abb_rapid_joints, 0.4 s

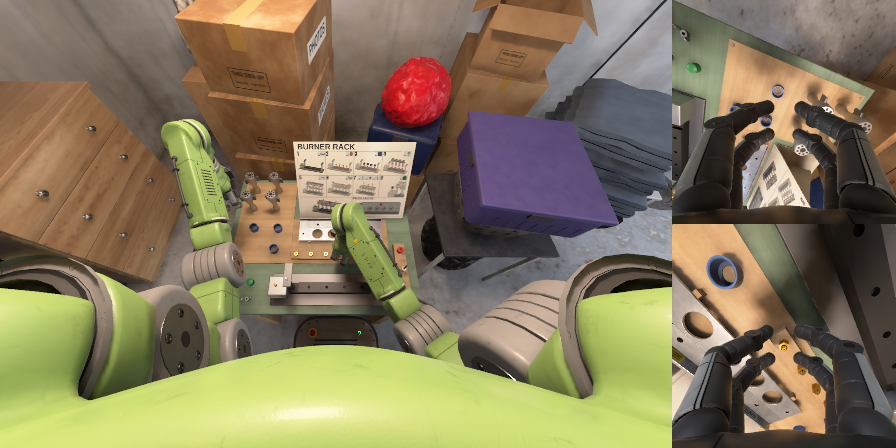R joints -29 -29 58 71 136 125 17, 376 -32 53, 0 0 -100, -85 52 0, 22, tips 18 -19 147, 18 19 146, -18 19 146, -18 -19 146. L joints 18 -4 67 50 119 150 -60, 510 341 189, 0 0 -100, 94 34 0, 22, tips 18 19 146, 18 -19 146, -18 -19 146, -18 19 146. Torso joints 782. Base. Head 0 62. Camera 97 1 804, 47 0 -88, 0 -100 0
T_ROB_R: MoveAbsJ [-29.2,-29.2,58.1,71.5,136.2,124.9,17.0], vmax, fine, tool0;
T_ROB_R: g_MoveTo 21.7;
T_ROB_R: Set_thumb [18.4,-18.8,146.8];
T_ROB_R: Set_index [18.4,18.9,146.5];
T_ROB_R: Set_middle [-18.4,18.9,146.5];
T_ROB_R: Set_ring [-18.4,-18.9,146.5];
T_ROB_L: MoveAbsJ [18.5,-3.5,67.2,49.9,118.7,149.5,-60.3], vmax, fine, tool0;
T_ROB_L: g_MoveTo 21.6;
T_ROB_L: Set_thumb [18.4,18.8,146.0];
T_ROB_L: Set_index [18.4,-18.9,146.3];
T_ROB_L: Set_middle [-18.4,-18.9,146.3];
T_ROB_L: Set_ring [-18.4,18.8,146.3];
Set_torso [782.1];
Set_base [0.0,0.0,0.0];
Set_head [-0.1,62.0];

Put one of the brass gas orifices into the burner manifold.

T_ROB_R: MoveAbsJ [-29.0,-27.5,54.2,70.5,139.0,120.2,18.3], vmax, fine, tool0;
T_ROB_R: g_MoveTo 21.9;
T_ROB_R: Set_thumb [18.4,-19.0,146.9];
T_ROB_R: Set_index [18.4,19.2,146.6];
T_ROB_R: Set_middle [-18.4,19.2,146.6];
T_ROB_R: Set_ring [-18.4,-19.2,146.6];
T_ROB_L: g_MoveTo 21.7;
T_ROB_L: Set_thumb [18.4,18.9,146.0];
T_ROB_L: Set_index [18.4,-19.0,146.2];
T_ROB_L: Set_middle [-18.4,-19.0,146.2];
T_ROB_L: Set_ring [-18.4,18.9,146.2];
Set_base [0.0,-0.1,0.0];
